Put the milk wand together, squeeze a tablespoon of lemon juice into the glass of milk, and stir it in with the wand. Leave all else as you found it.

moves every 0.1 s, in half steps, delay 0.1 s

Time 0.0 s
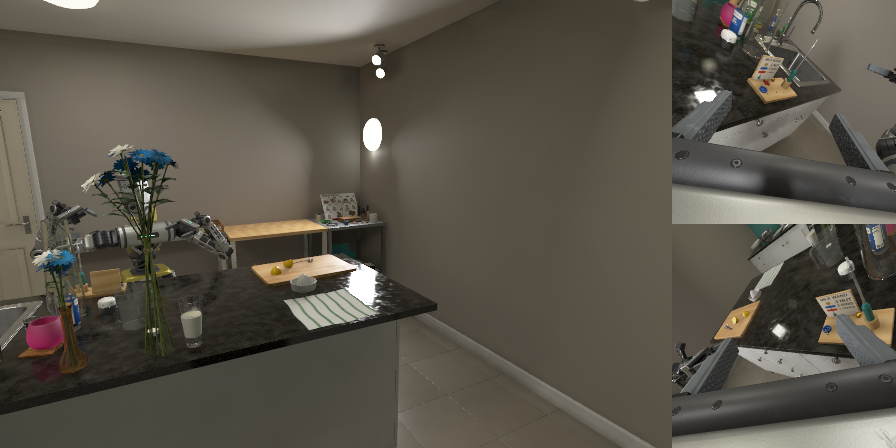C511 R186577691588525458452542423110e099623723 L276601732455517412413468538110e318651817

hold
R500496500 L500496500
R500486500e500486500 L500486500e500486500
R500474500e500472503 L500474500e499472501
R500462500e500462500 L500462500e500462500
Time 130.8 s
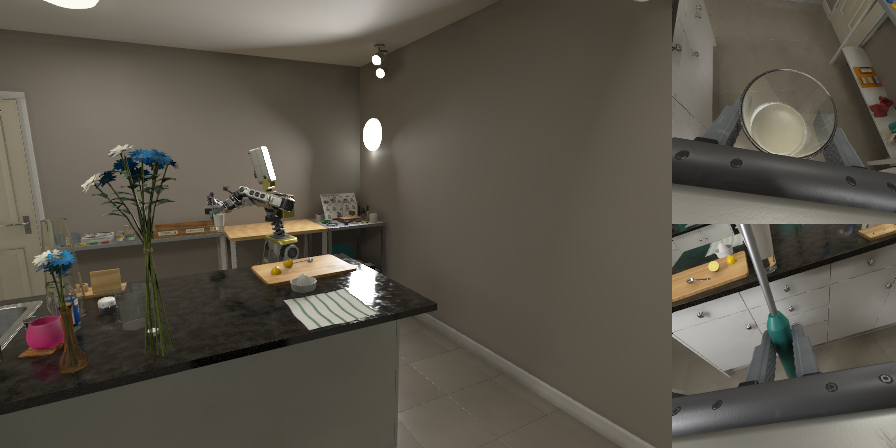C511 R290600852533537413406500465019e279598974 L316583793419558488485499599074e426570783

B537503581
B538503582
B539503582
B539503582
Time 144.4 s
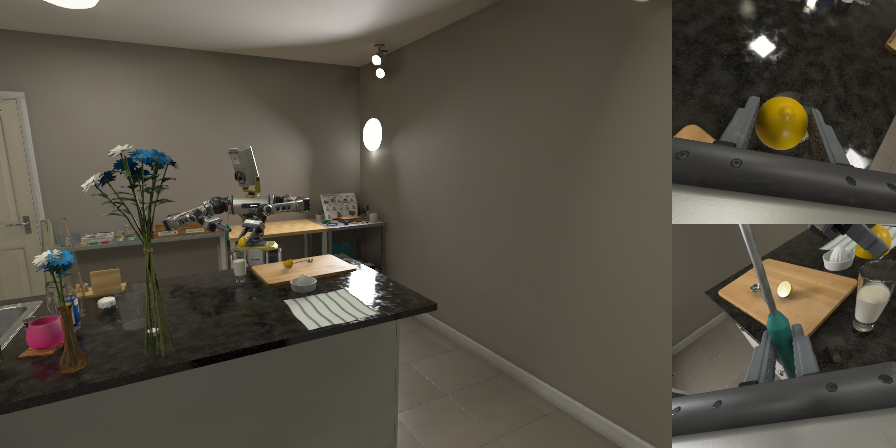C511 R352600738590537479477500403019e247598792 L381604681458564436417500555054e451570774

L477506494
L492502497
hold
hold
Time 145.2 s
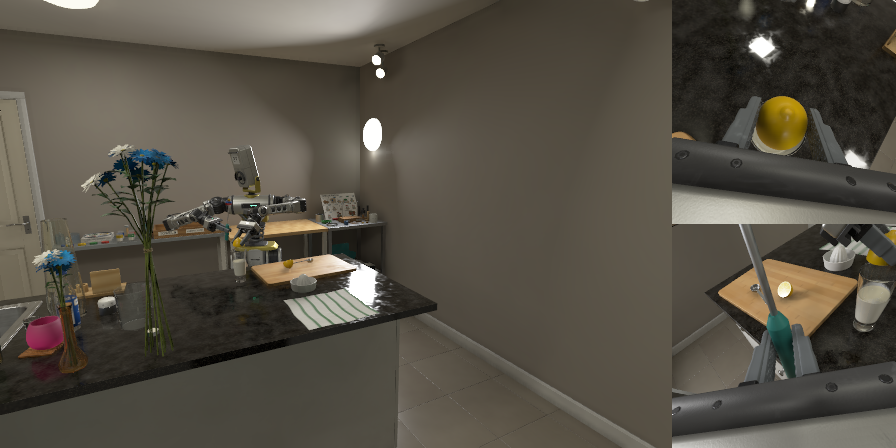C511 R352600738590537479477500403019e247598792 L377605680458564436417500555051e446571771

L499500501500500500490
L500500500500500500490
L500498500500500500490
L500498500500500500490
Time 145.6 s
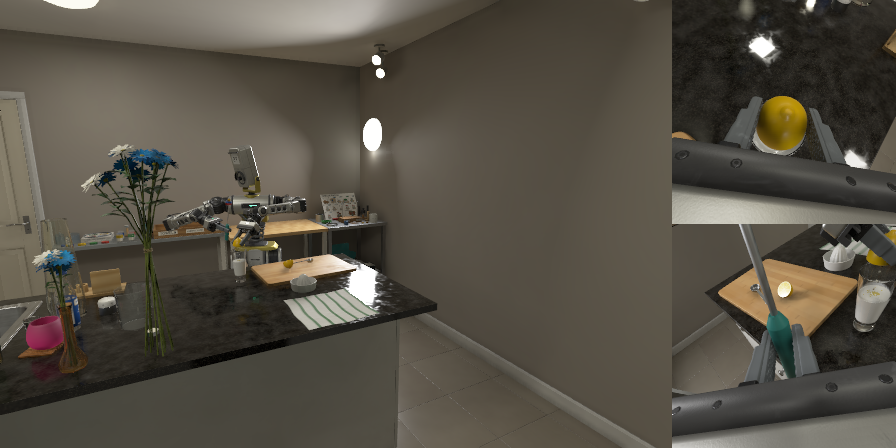C511 R352600738590537479477500403019e247598792 L377606680458564436416500555049e446571771

hold
L500500500
hold
hold
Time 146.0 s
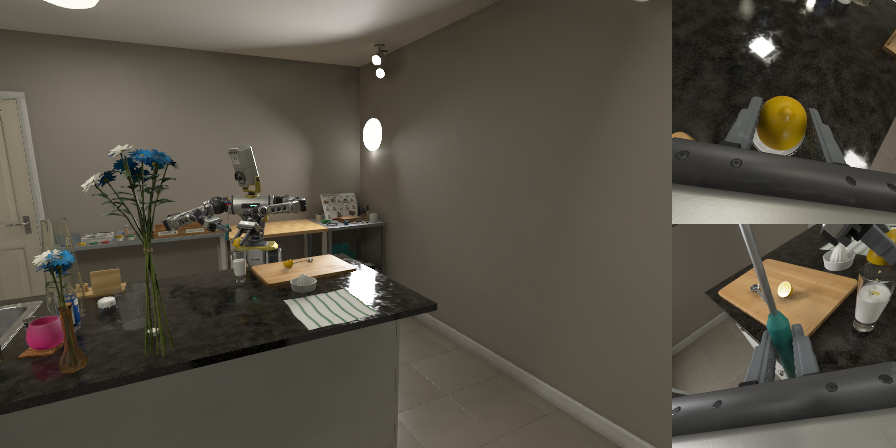C511 R352600738590537479477500403019e247598792 L377605680458564436416500555049e446571771

hold
hold
hold
hold
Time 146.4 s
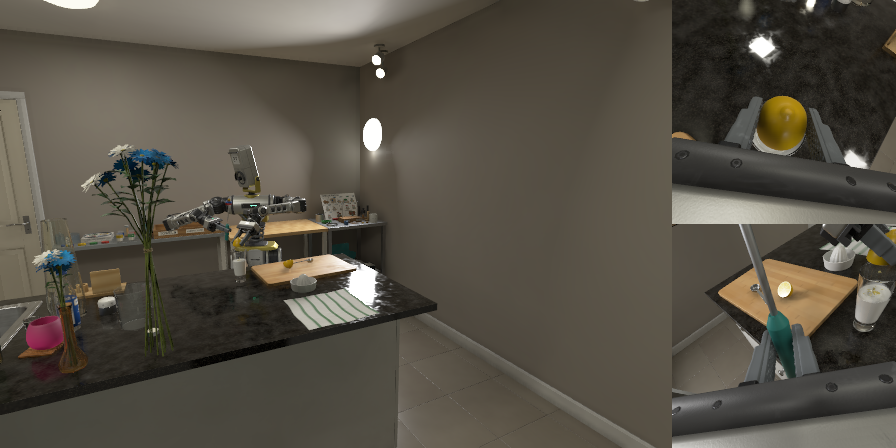C511 R352600738590537479477500403019e247598792 L377605680458564436416500555048e446571771

hold
hold
hold
hold
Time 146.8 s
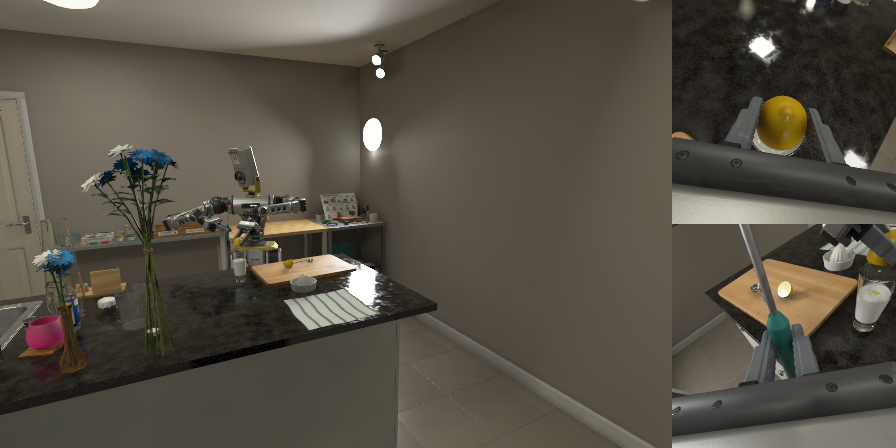C511 R352600738590537479477500403019e247598792 L377605680458564436416500555048e446571771

hold
hold
hold
hold
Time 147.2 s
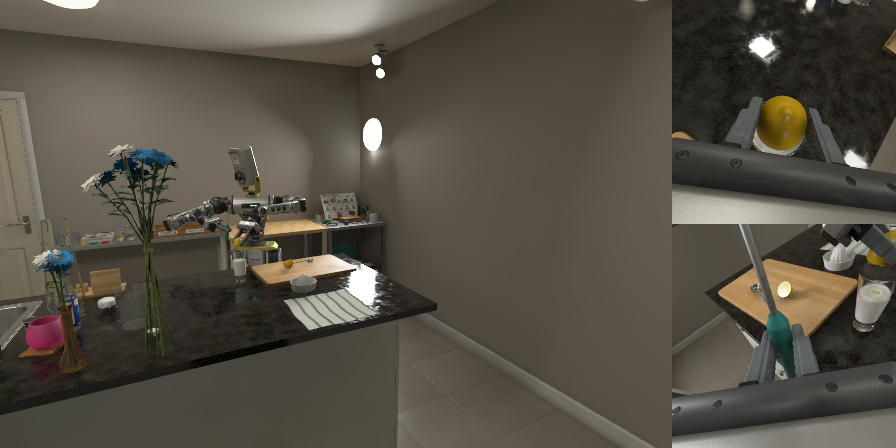C511 R352600738590537479477500403019e247598792 L377605680458564436416500555048e446571771

hold
hold
hold
hold
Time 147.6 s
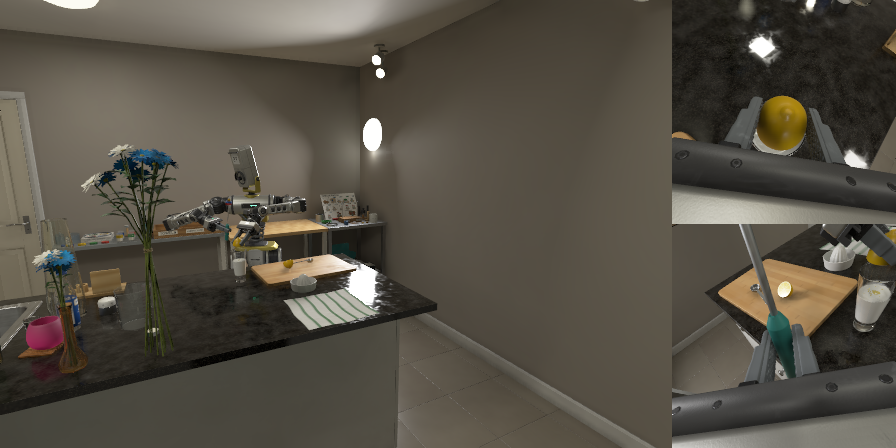C511 R352600738590537479477500403019e247598792 L377605680458564436416500555048e446571771

hold
hold
hold
L500500500500500500505
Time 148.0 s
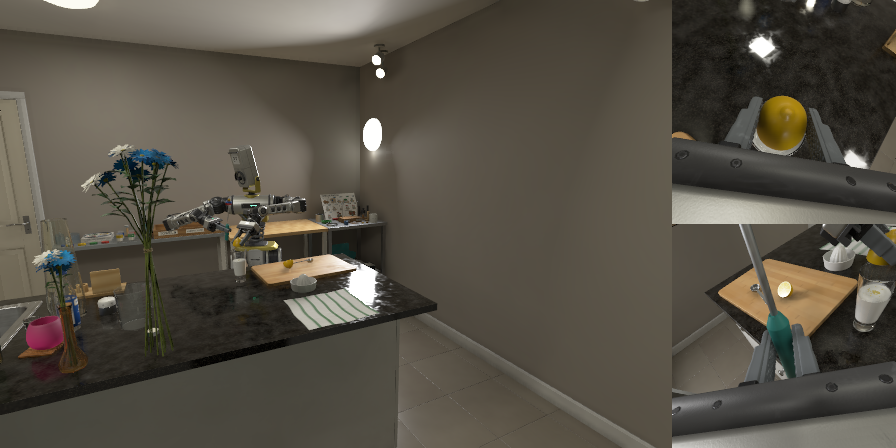C511 R352600738590537479477500403019e247598792 L377605680458564436416500555048e446571771

hold
L500500500500500500505
hold
L500500500500500500505
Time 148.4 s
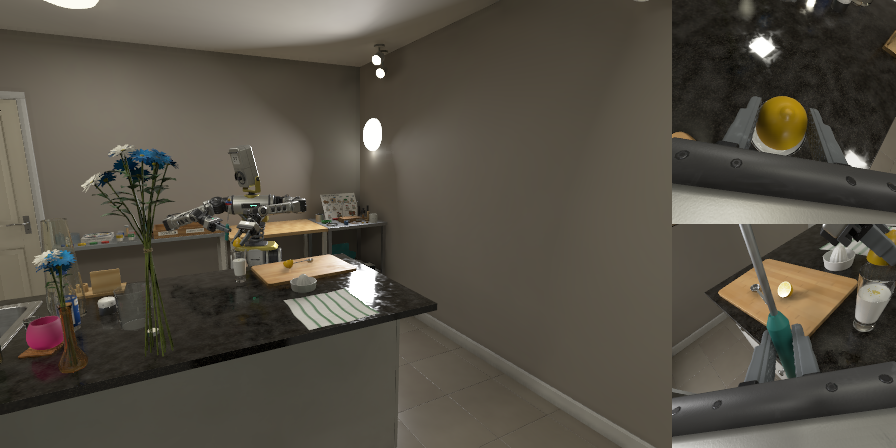C511 R352600738590537479477500403019e247598792 L377606680458564436416500555051e446571771

hold
hold
L517496506
L535490513
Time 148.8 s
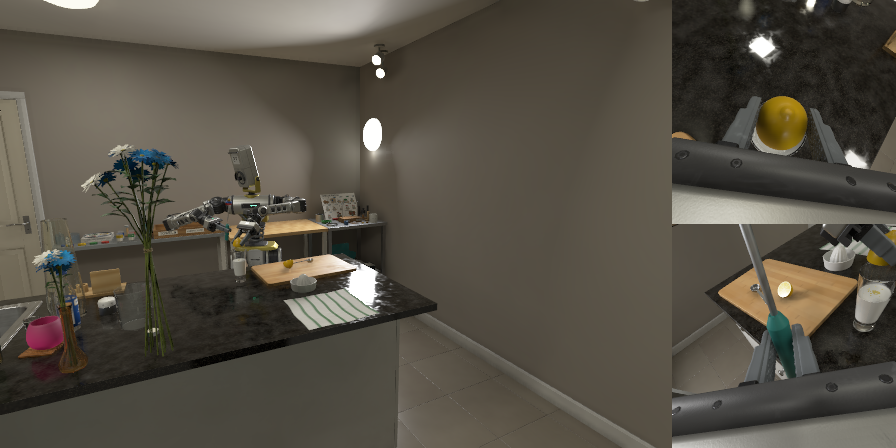C511 R352600738590537479477500403019e247598792 L377606680458564436417500555051e445571771

L551486517
L558486518500498500505e547492524
L554490514501486501500e540480525
L544496510501474501500e526482517
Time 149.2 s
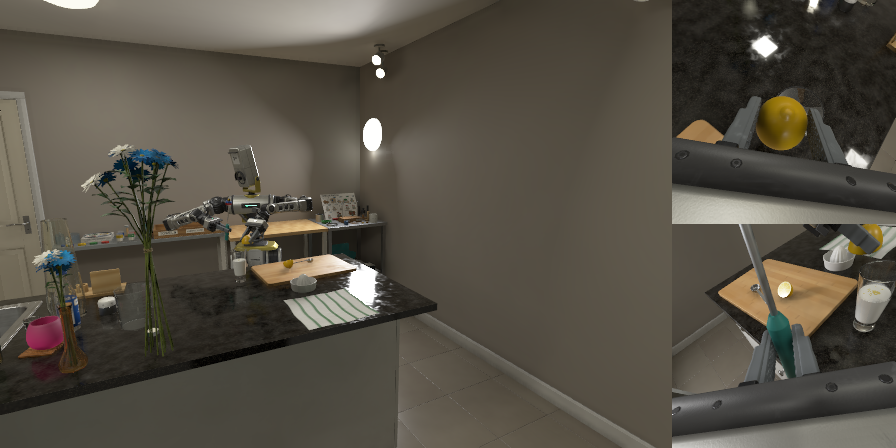C511 R352600738590537479477500403019e247598792 L389603684459564435415500553051e454570775

L537502505500466500500e513484510
L533504504500464500500
L530506504501462499500
L528508506501462499500
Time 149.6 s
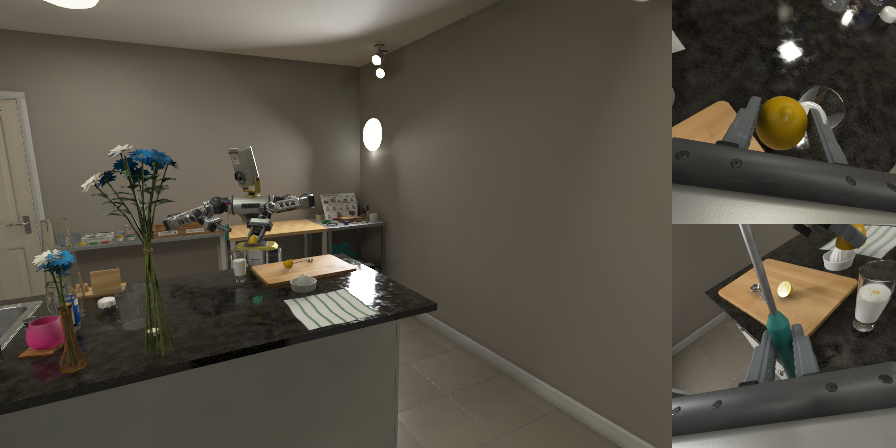C511 R352600738590537479477500403019e247598792 L397603685477564427405500530051e458566778

L528510506500464500500
L531514506500464500500
L530518507500462500500
L528522508500462500500
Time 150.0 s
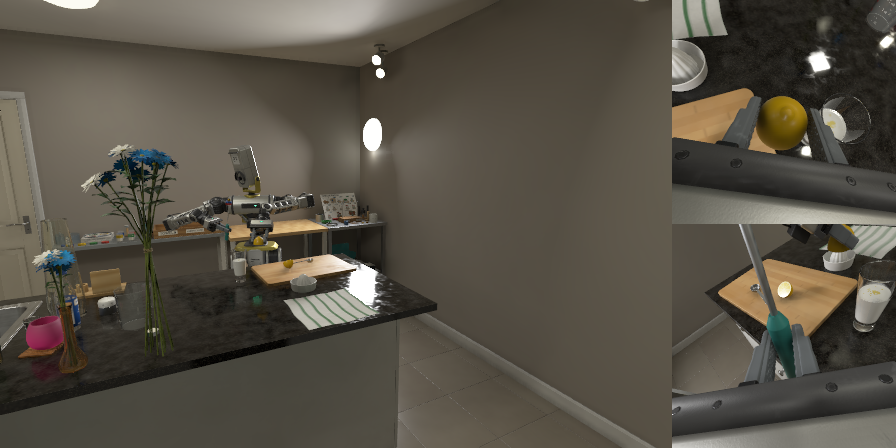C511 R352600738590537479477500403019e247598792 L403606686498564424400500502051e457565778

L528526508500464500500
L531530508500464500500
L531534508500462500500
L528536508500462500500
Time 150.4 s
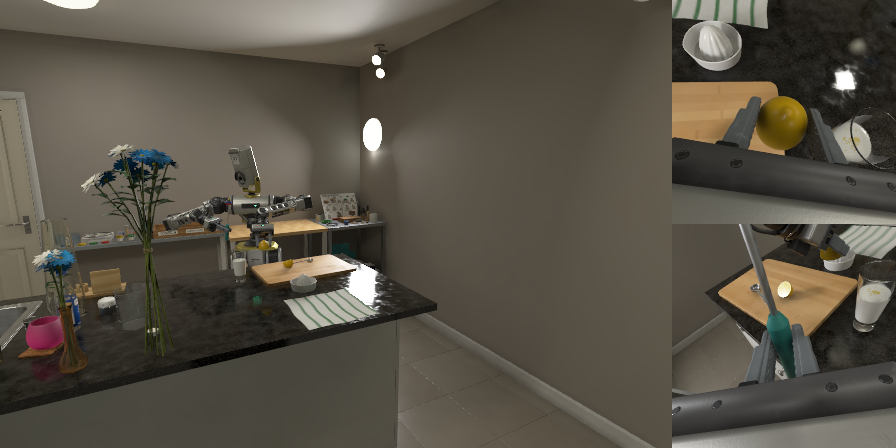C511 R352600738590537479477500403019e247598792 L410612688520564426403500474051e454567775

L527540510500464500500
L528542511500464500500
L530546513501462499500e473518487
L528548511501462499500e469522486
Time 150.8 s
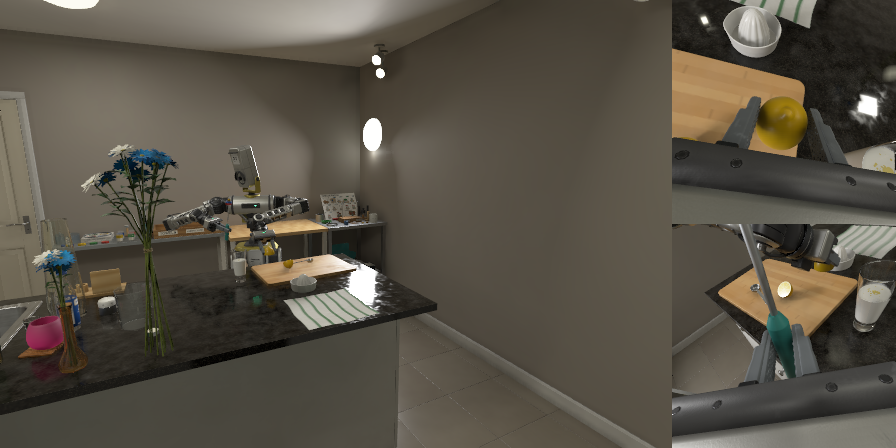C511 R352600738590537479477500403019e247598792 L416621691540564434415500448051e449572773

L527552510500464500500e470526487
L528554511500466500500
L523556511500470500500
L514560508500478500500
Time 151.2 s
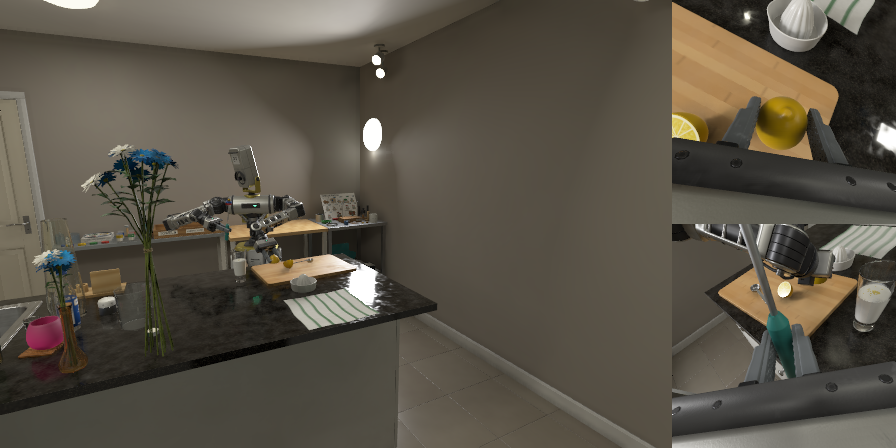C511 R352600738590537479477500403019e247598792 L422633693556564448432500427051e443577770

L507558504500488500500
L503552503
L501536501
L500520500
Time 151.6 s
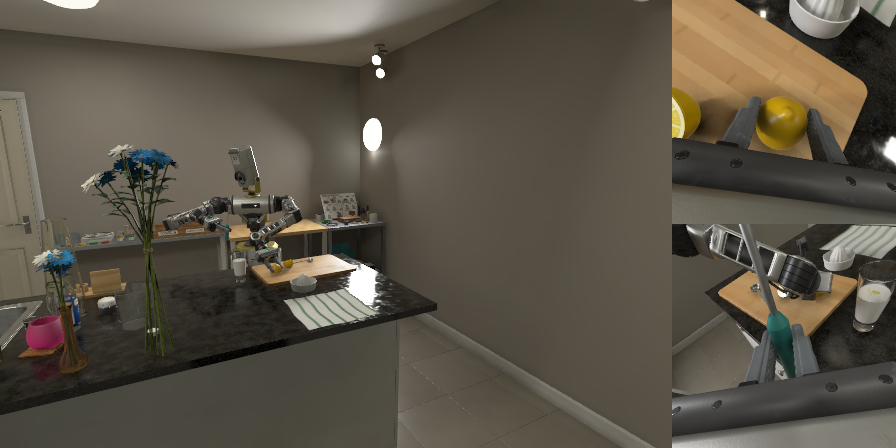C511 R352600738590537479477500403019e247598792 L424645694560564453438500422051e438586769

L499506499
hold
hold
L500500500500500500527
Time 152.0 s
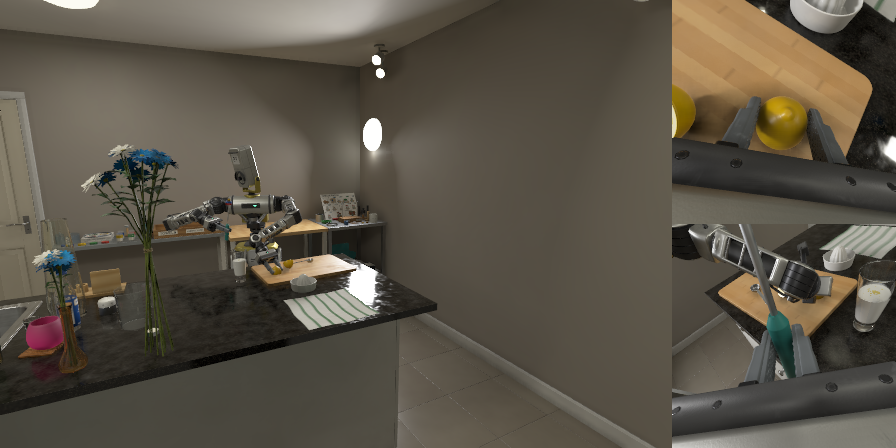C511 R352600738590537479477500403019e247598792 L424646694560564452438500422051e438586769

hold
hold
hold
hold
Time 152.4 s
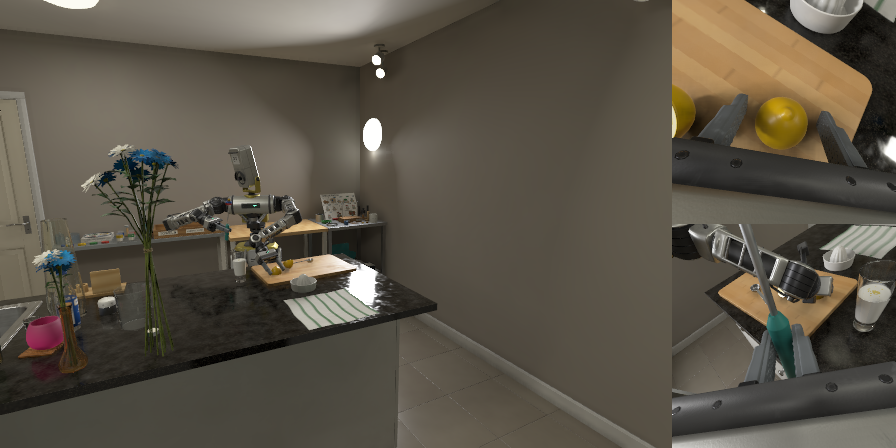C511 R352600738590537479477500403019e247598792 L424646694560564452438500422078e438586769

hold
L499498501
L496484504
L490468507
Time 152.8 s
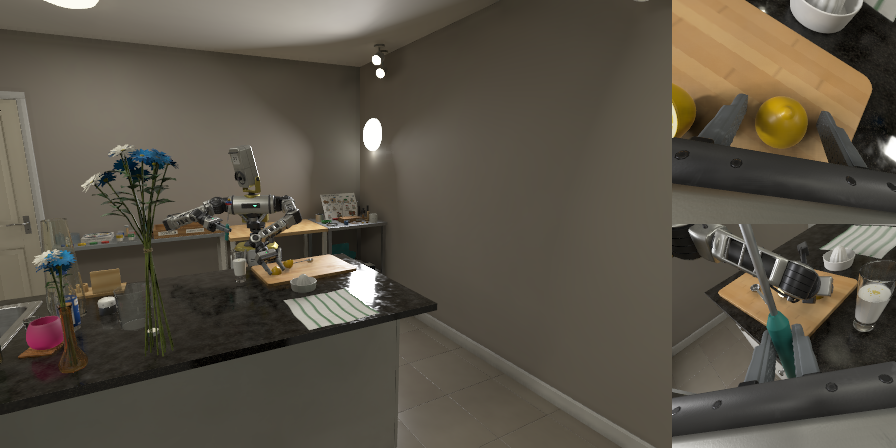C511 R352600738590537479477500403019e247598792 L423646694560564452438500422078e438586769

L486452511
L483442514
L486442517501502501500
L490450518504502504500
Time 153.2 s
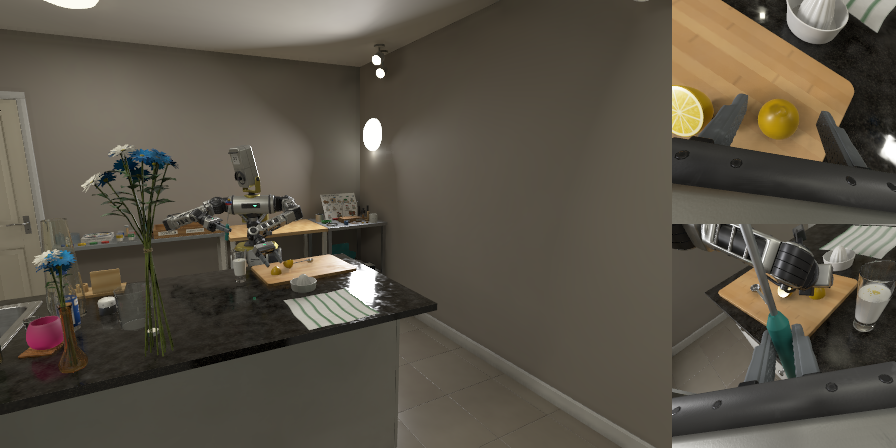C511 R352600738590537479477500403019e247598792 L420633697559565452437500422078e440580769

L503466523514506511500
L514480525521510518500
L521490527524510521500
L521494527526510523500
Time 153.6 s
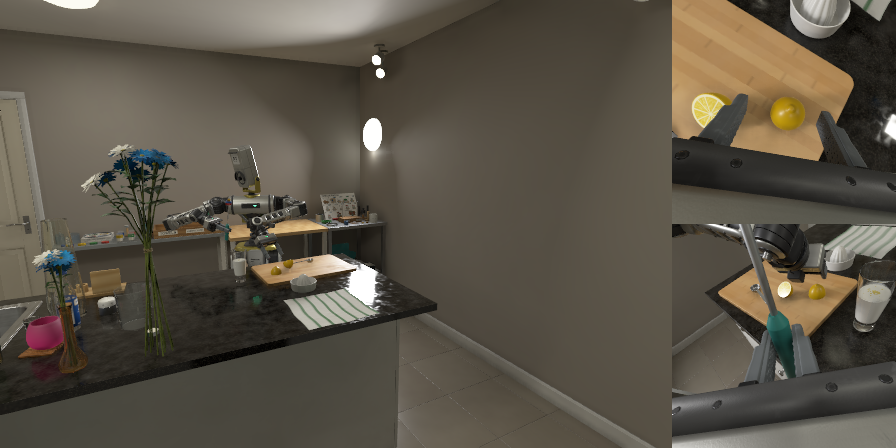C511 R352600738590537479477500403019e247598792 L421628702550575457433502426078e446576771

L521494527526512523500
L521494530524512521500
L521498530524512521500
L521500530526510523500
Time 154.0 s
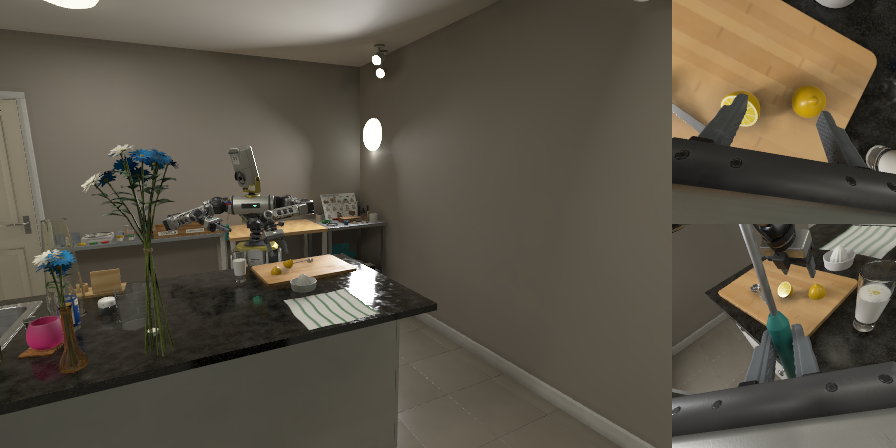C511 R352600738590537479477500403019e247598792 L426627708533589469426504432078e457574777

L521502530526510523500
L521502530524512524500
L521504530524512524500
L520504528524510521500
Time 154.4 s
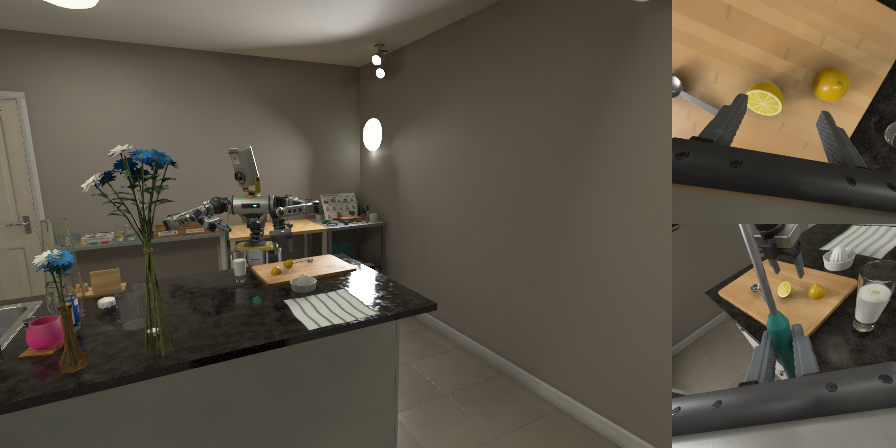C511 R352600738590537479477500403019e247598792 L431627715514598484420502440078e464575782

L517504523518508515500
L511504517514506511500
L506500508
hold
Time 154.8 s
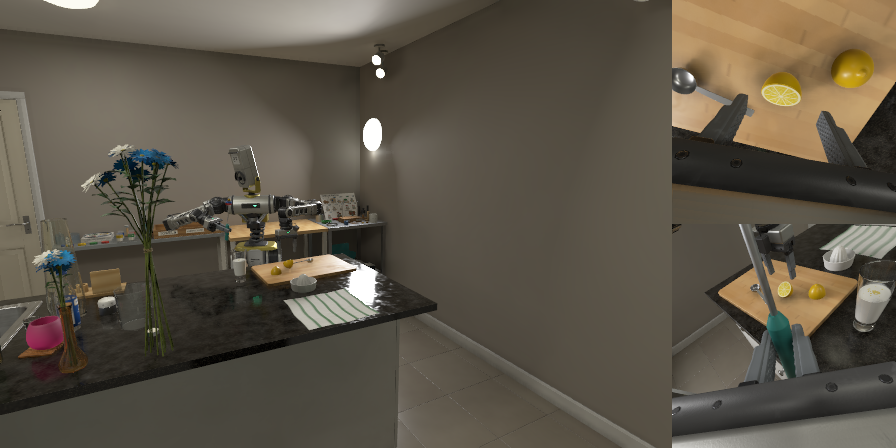C511 R352600738590537479477500403019e247598792 L434628720502600497417500445078e467576784

L500500500500500500500
hold
L500502500
L501514501500502500500
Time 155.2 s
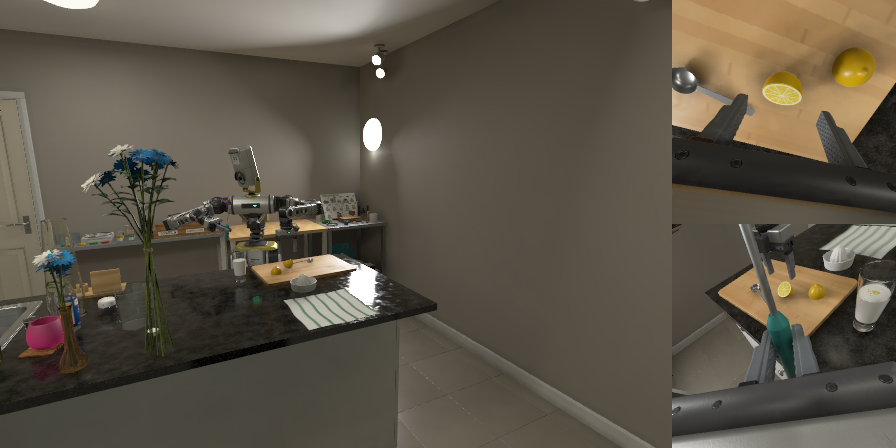C511 R352600738590537479477500403019e247598792 L434628720502600497417500445078e467576784

L503530500500504500500
L503542500500506500500
L501548499500506500500
L500544500
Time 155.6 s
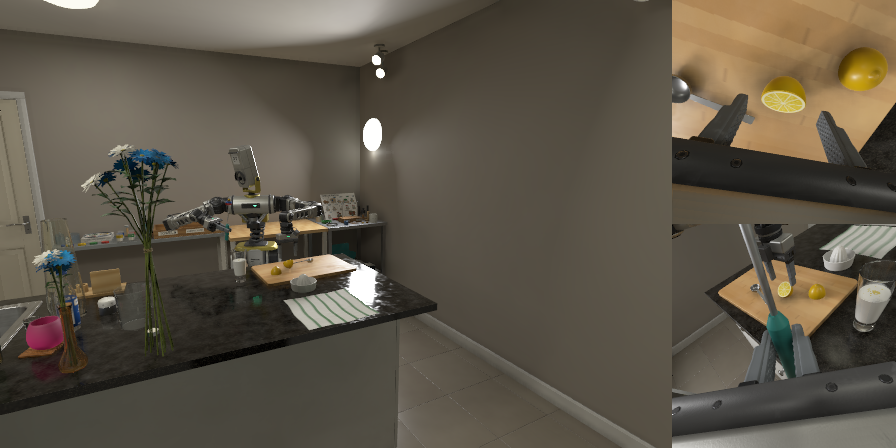C511 R352600738590537479477500403019e247598792 L434636720501600497415500448078e467580785

L500538500e497508497
L500534500
L500532500
L500526500
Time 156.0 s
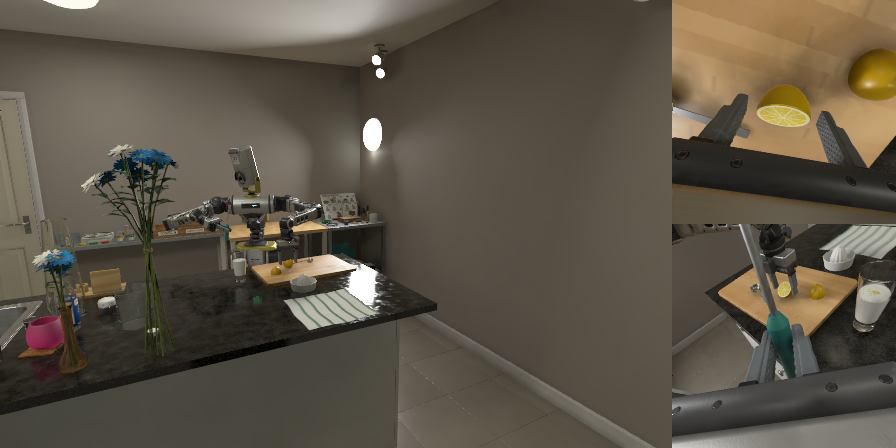C511 R352600738590537479477500403019e247598792 L434645720501600497414500448078e467582784

L500516500
L500508500
hold
hold
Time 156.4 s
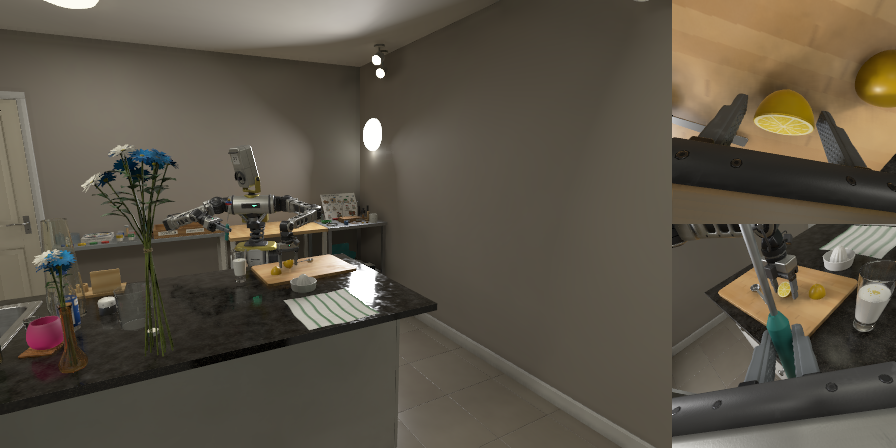C511 R352600738590537479477500403019e247598792 L434647720501600497414500448078e467583784

hold
L500500500500500500496
hold
L500500500500500500496
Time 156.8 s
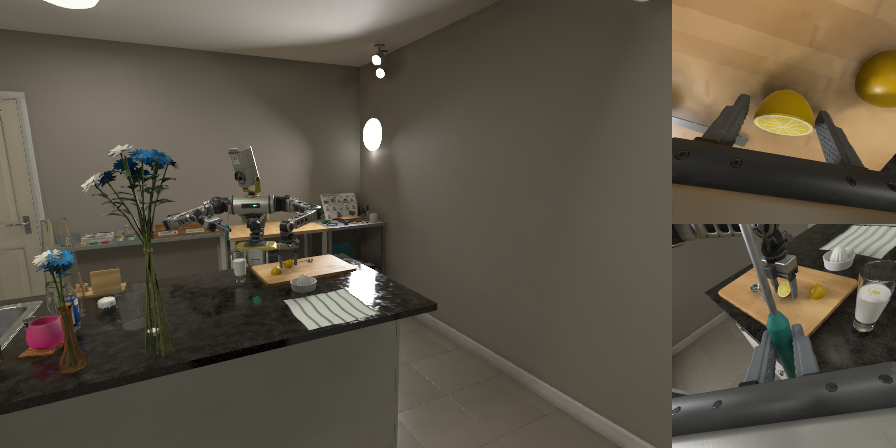C511 R352600738590537479477500403019e247598792 L434647720501600497414500448074e467583784

hold
L499500501500500500496
hold
L500500500500500500496
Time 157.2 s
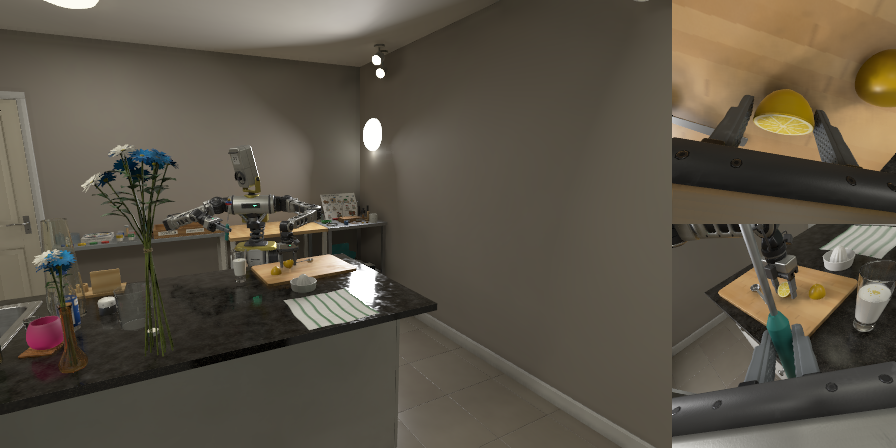C511 R352600738590537479477500403019e247598792 L434647720501600497414500448066e467584784

hold
L500500500500500500496
hold
L500500500500500500496
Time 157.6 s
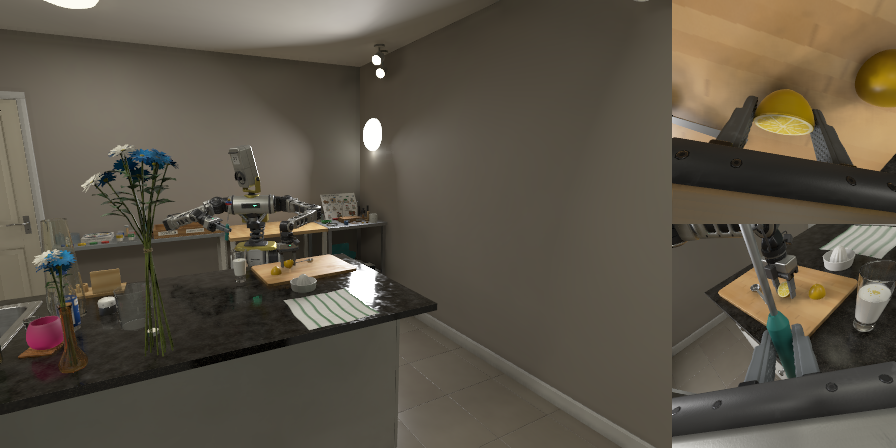C511 R352600738590537479477500403019e247598792 L434647720501600497414500448058e467584784

hold
L500500500500500500496
hold
hold
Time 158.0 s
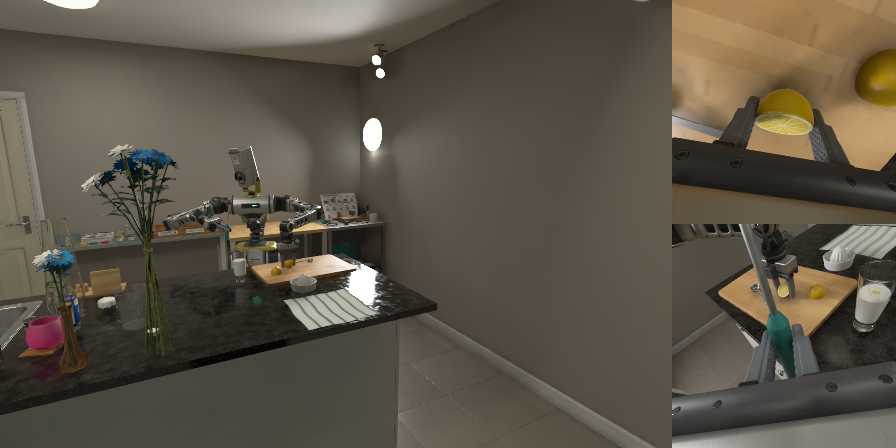C511 R352600738590537479477500403019e247598792 L434647720501600497414500448054e467583784

hold
L501492499
L501478499
L500458500
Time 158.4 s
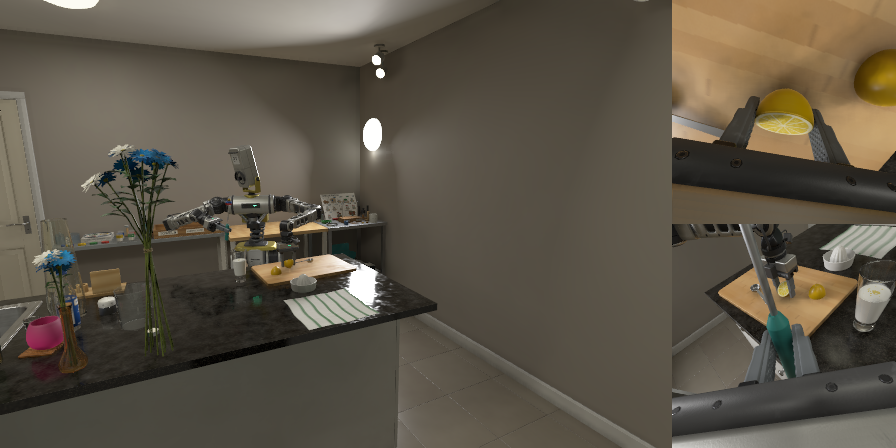C511 R352600738590537479477500403019e247598792 L434646720502600497414500448054e467583784

L499442501
L499436499499502499500
L493442496496502499500
L484452490489506500500
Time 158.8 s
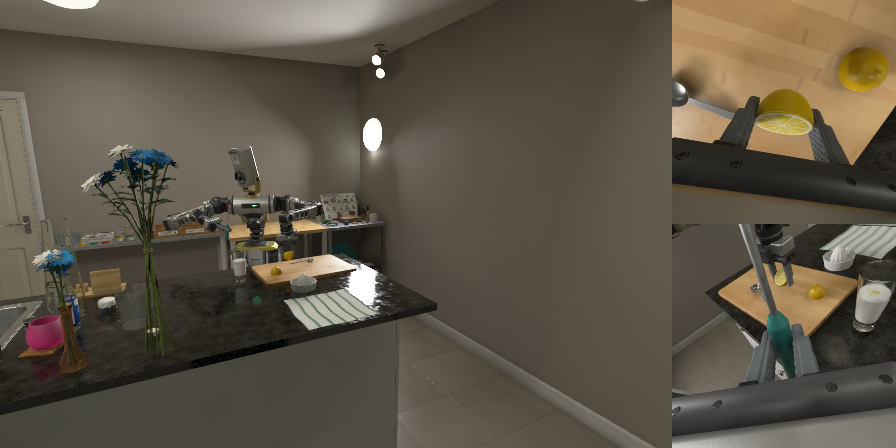C511 R352600738590537479477500403019e247598792 L434633719502600496414500449054e467579785

L477462483477512500500
L472468478469514500500
L467472476466514500500
L466474475466514500500
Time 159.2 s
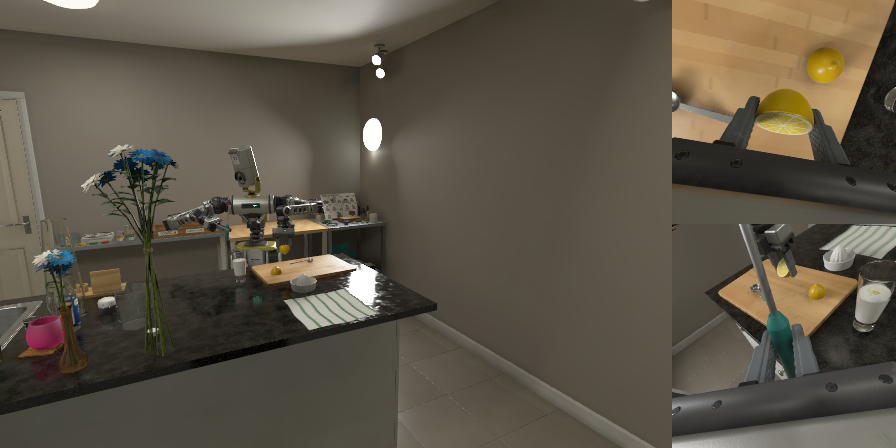C511 R352600738590537479477500403019e247598792 L429625715501597478410491457054e469576786

L466474475467516502500
L467474476469516500500
L466476478467516499500
L465476476466516500500
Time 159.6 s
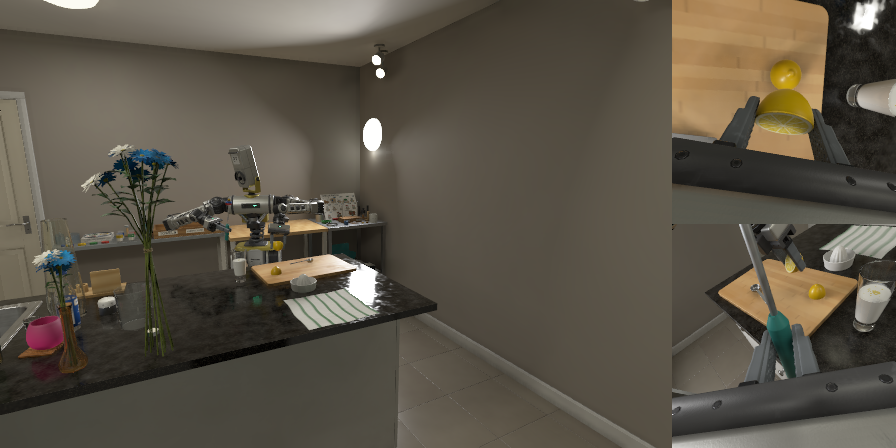C511 R352600738590537479477500403019e247598792 L421619710497589454406483472054e471576788

L465474476466514500500
L465474476466514500500
L465474479466516500500
L465474479466516500500e504502504
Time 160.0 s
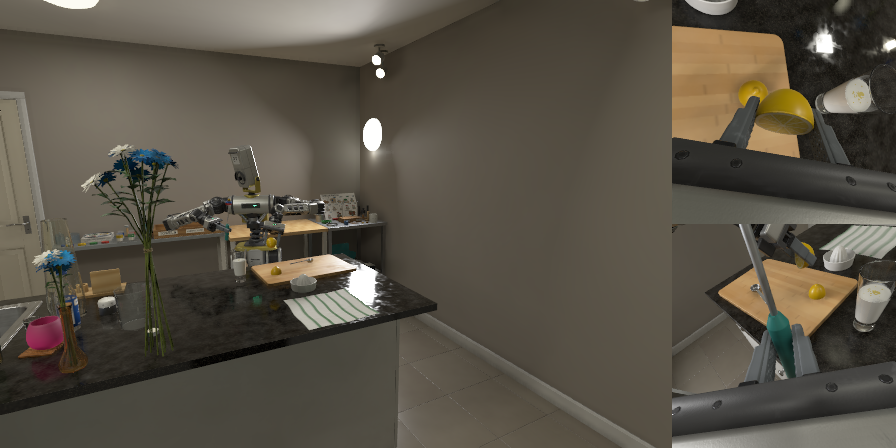C511 R352600738590537479477500403019e247598792 L413614705491574434403478488054e472577789

Re500500500 L465474479466516500500e500504500
L465474479469516500500
L465476479469514500500
L465476479466514500500
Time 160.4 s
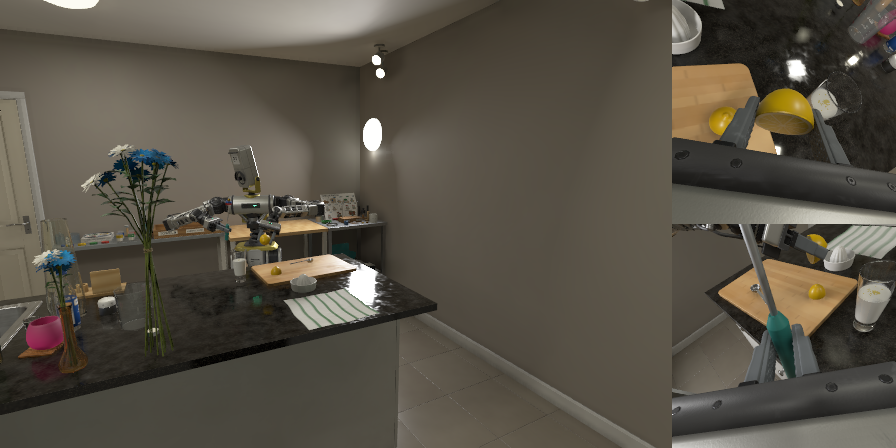C511 R352600738590537479477500403019e247598792 L405608700482556419403477505054e472578789

L463478480466516500500
L462476482466516500500
L462476482466516500500
L462478485472514500500e484564499
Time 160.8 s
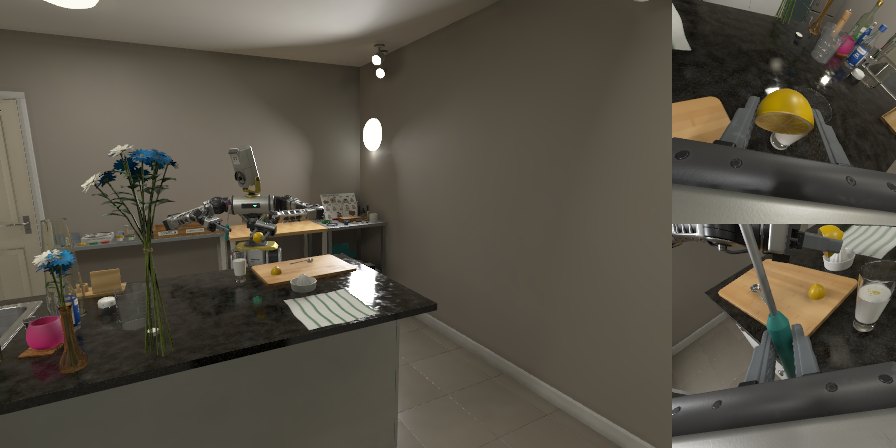C511 R352600738590537479477500403019e247598792 L396602695471531409405482525054e470586788

L473484490477510500500e472610509
L484490493483508500500e459628516
L490492493486506500500e451614519
L489490492486506500500e448592516
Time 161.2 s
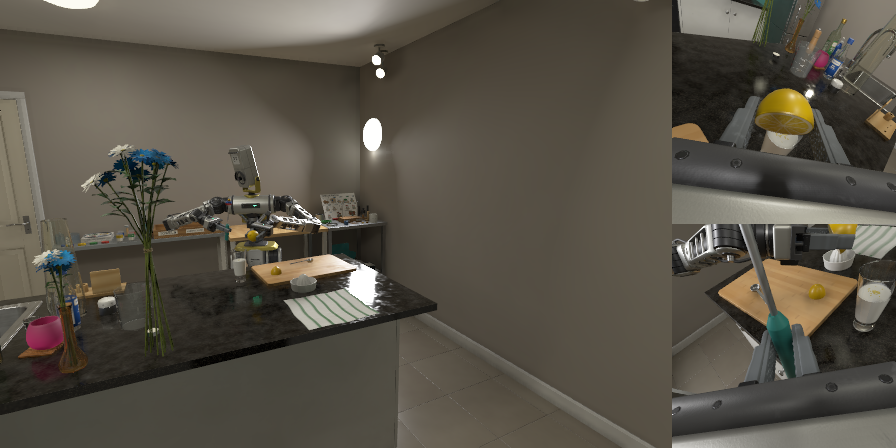C511 R352600738590537479477500403019e247598792 L391600693465520408407486533054e464604789

L482486487479508502500e439580516
L472482486470512502500e439568513
L467480485466514500500e451546507
L466484483466514500500e460526500
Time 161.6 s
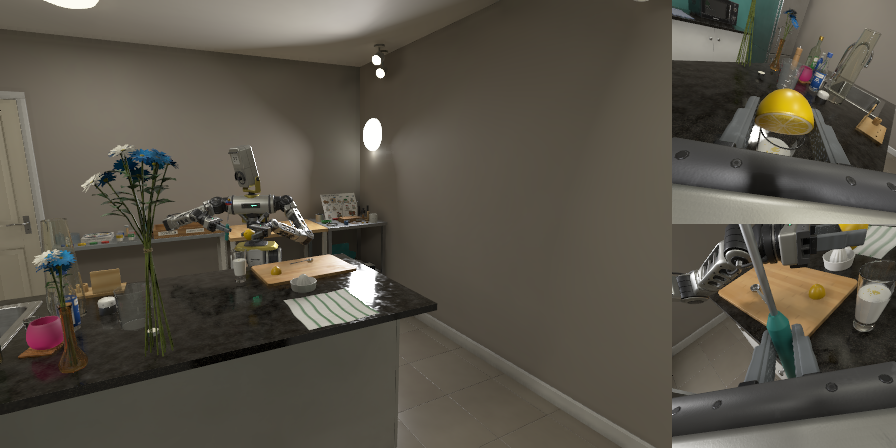C511 R352600738590537479477500403019e247598792 L387597690458503409409492542054e452622792

L467494476475510500500e462514493
L470506470487506499500e459508485
L470516465e456504482
L474524461499500501500e456502482
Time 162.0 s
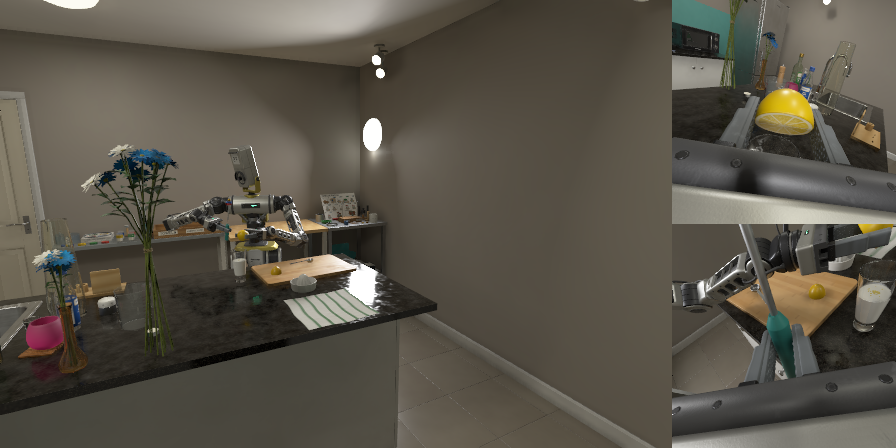C511 R352600738590537479477500403019e247598792 L379597683452490413413500548054e441626790

L480524466e465498485
L487518476e477496489
L491508489e487498493
hold
